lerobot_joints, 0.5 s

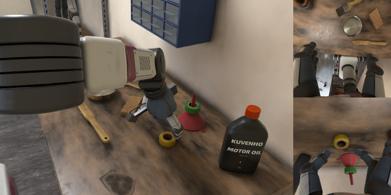R joints 120 41 56 87 88 49 133, 717 -263 57, 34 5 -94, -10 100 2, 62, tips 0 -41 145, 23 102 129, 0 39 146, -23 102 129. L joints 151 24 52 94 -51 -75 141, 583 133 266, 0 0 -100, 0 -100 0, 126, tips 0 76 145, 23 -74 147, 0 -74 147, -23 -74 147. Torso joints 125. Camera 376 -718 522, 43 72 -54, 87 -50 2
{"right_j1.pos": 119.7, "right_j2.pos": 40.5, "right_j3.pos": 56.4, "right_j4.pos": 87.2, "right_j5.pos": 88.1, "right_j6.pos": 49.4, "right_j7.pos": 133.4, "right_grip.pos": 49, "right_thumb_x.pos": 0.0, "right_thumb_y.pos": -40.7, "right_thumb_z.pos": 144.8, "right_index_x.pos": 23.0, "right_index_y.pos": 102.3, "right_index_z.pos": 129.2, "right_middle_x.pos": 0.0, "right_middle_y.pos": 39.2, "right_middle_z.pos": 146.3, "right_ring_x.pos": -23.0, "right_ring_y.pos": 102.4, "right_ring_z.pos": 129.2, "left_j1.pos": 150.5, "left_j2.pos": 24.3, "left_j3.pos": 52.4, "left_j4.pos": 94.4, "left_j5.pos": -50.6, "left_j6.pos": -74.8, "left_j7.pos": 141.2, "left_grip.pos": 100, "left_thumb_x.pos": 0.0, "left_thumb_y.pos": 75.7, "left_thumb_z.pos": 144.9, "left_index_x.pos": 23.0, "left_index_y.pos": -74.1, "left_index_z.pos": 146.5, "left_middle_x.pos": 0.0, "left_middle_y.pos": -74.1, "left_middle_z.pos": 146.5, "left_ring_x.pos": -23.0, "left_ring_y.pos": -74.1, "left_ring_z.pos": 146.5, "t1.pos": 125.4}

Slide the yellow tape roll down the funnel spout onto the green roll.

{"right_j1.pos": 116.4, "right_j2.pos": 39.4, "right_j3.pos": 55.3, "right_j4.pos": 85.7, "right_j5.pos": 85.9, "right_j6.pos": 46.1, "right_j7.pos": 134.9, "right_grip.pos": 43, "right_thumb_x.pos": 0.0, "right_thumb_y.pos": -36.2, "right_thumb_z.pos": 144.8, "right_index_x.pos": 23.0, "right_index_y.pos": 102.4, "right_index_z.pos": 129.1, "right_middle_x.pos": 0.0, "right_middle_y.pos": 34.7, "right_middle_z.pos": 146.3, "right_ring_x.pos": -23.0, "right_ring_y.pos": 102.4, "right_ring_z.pos": 129.1, "left_j1.pos": 150.5, "left_j2.pos": 24.3, "left_j3.pos": 52.4, "left_j4.pos": 94.4, "left_j5.pos": -50.6, "left_j6.pos": -74.8, "left_j7.pos": 141.1, "left_grip.pos": 100, "left_thumb_x.pos": 0.0, "left_thumb_y.pos": 75.7, "left_thumb_z.pos": 144.9, "left_index_x.pos": 23.0, "left_index_y.pos": -74.1, "left_index_z.pos": 146.5, "left_middle_x.pos": 0.0, "left_middle_y.pos": -74.1, "left_middle_z.pos": 146.5, "left_ring_x.pos": -23.0, "left_ring_y.pos": -74.1, "left_ring_z.pos": 146.5, "t1.pos": 125.3}
